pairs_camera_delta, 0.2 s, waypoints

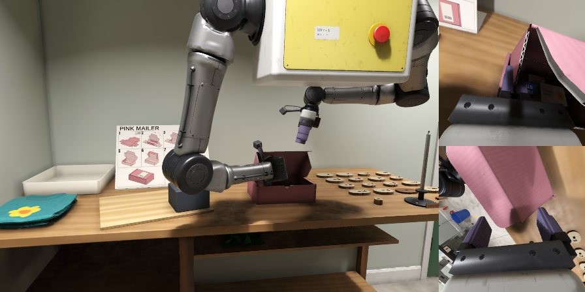R 319 -29 1064, -29 95 -6, 23 13 96, 87. L 148 105 1050, -18 17 97, 98 -8 19, 2. Base. Camera 366, 1 -99 -15

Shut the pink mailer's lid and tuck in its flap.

R: position x=-40 y=+8 z=+11 rotation rx=-9.5 ry=-11.2 rz=-6.9 | L: position x=-1 y=+0 z=+0 rotation rx=-0.1 ry=+0.2 rz=-0.2 grip=-2 | base forward=+0 left=+0 turn_left=+0.0
